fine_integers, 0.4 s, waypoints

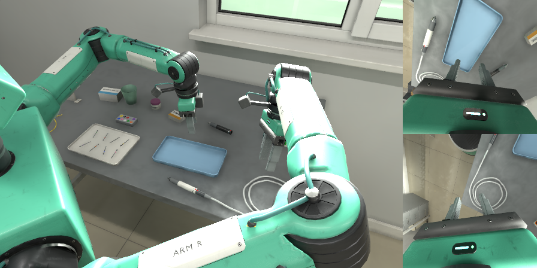R 596 -137 195, -30 -17 -94, 39 87 -28, 46. L 541 154 135, 7 -7 -99, 58 82 -2, 46. Camera 201 -471 718, 39 65 -66, 85 -52 -1
59552,-13670,19542,-6443,-27934,3431,4566,54070,15368,13478,9241,29074,-749,4624

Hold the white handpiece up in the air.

55093,-4656,14830,-10798,-23887,5646,4566,44498,3835,7661,15192,25764,-1266,4624
